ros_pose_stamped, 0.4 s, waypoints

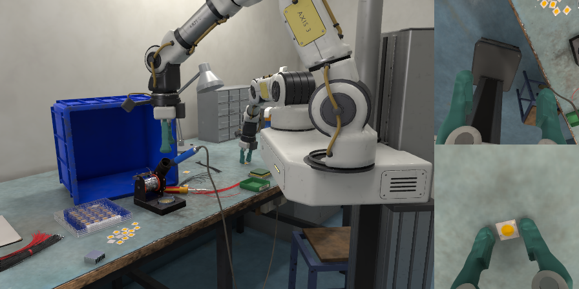R 133 -749 19, 11 -11 -99, -72 -70 0, 29. L 402 -9 272, 0 0 -100, 0 -100 0, 72. Camera 313 835 465, -3 -97 -23, -100 4 -2
right_pose: {position: {x: 0.1328, y: -0.7488, z: 0.0192}, orientation: {x: 0.919, y: -0.387, z: 0.072, w: 0.029}}
right_gripper: {position: 0.0291}
left_pose: {position: {x: 0.4023, y: -0.0088, z: 0.2725}, orientation: {x: -1.000, y: 0.000, z: 0.001, w: 0.001}}
left_gripper: {position: 0.0720}

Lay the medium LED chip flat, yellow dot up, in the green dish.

right_pose: {position: {x: 0.1329, y: -0.7487, z: 0.0132}, orientation: {x: 0.921, y: -0.380, z: 0.072, w: 0.031}}
left_pose: {position: {x: 0.4025, y: -0.0088, z: 0.2721}, orientation: {x: -1.000, y: 0.000, z: 0.000, w: 0.000}}
